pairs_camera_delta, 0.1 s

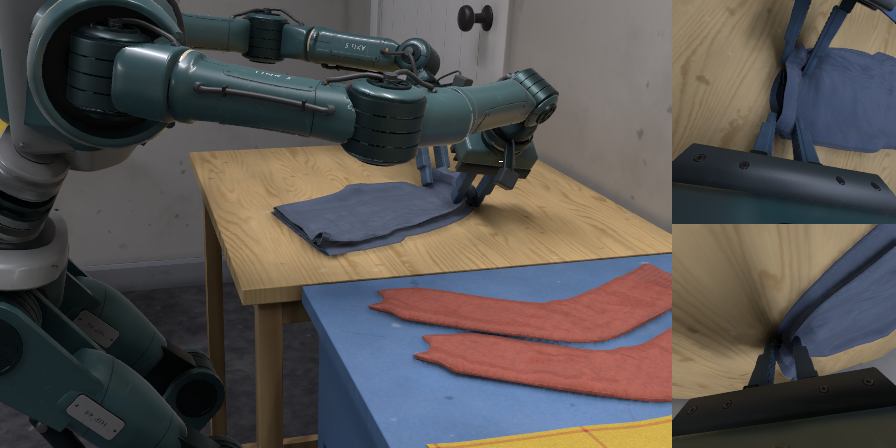R 200 -43 1296, -28 60 75, -95 -8 -29, 23. L 160 -73 1377, 11 97 -24, -88 -1 -47, 22. Base. Camera 1212, 2 -94 -34

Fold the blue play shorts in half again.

R: position x=-1 y=+5 z=+1 rotation rx=-0.3 ry=-0.1 rz=+0.2 grip=-1 | L: position x=+0 y=+5 z=+2 grip=+3 | base forward=+0 left=+0 turn_left=+0.0
